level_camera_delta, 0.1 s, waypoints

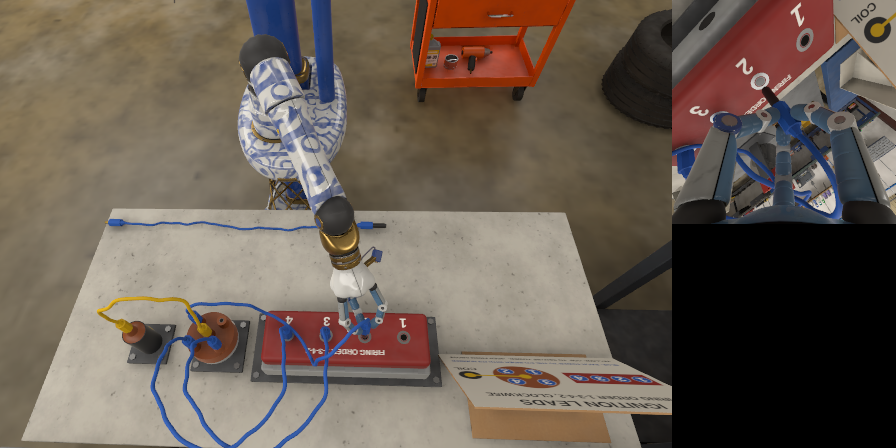R 30 816 256, 22 79 -57, 33 -61 -72, 16, tips 0 -14 145, 17 8 145, -14 7 146. Base. Camera 1014, -3 85 52, 100 3 0

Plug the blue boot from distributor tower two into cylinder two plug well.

R500500500500500500486t500507497i479495489m521494488 B500500500
